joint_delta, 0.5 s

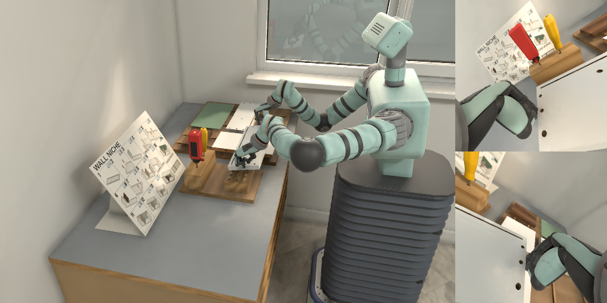R joints 42 12 -13 113 60 -145 104, 523 -142 138, 0 13 -99, 94 -35 -4, 0, tips 18 37 67, 16 40 105, 5 37 63. L joints 83 66 -79 116 77 -88 126, 524 191 138, 0 -13 -99, -94 -34 4, 0, tips 18 -37 68, 15 -39 104, 5 -36 62. Torso joints 237. Base. Camera 280 1315 912, 22 -82 -52, -97 -25 -2

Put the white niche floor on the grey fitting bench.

R502496497499501503502500t500500500i500491496m500500500 L502495501501502500504500t500499500i501509496m500500501 B499513500
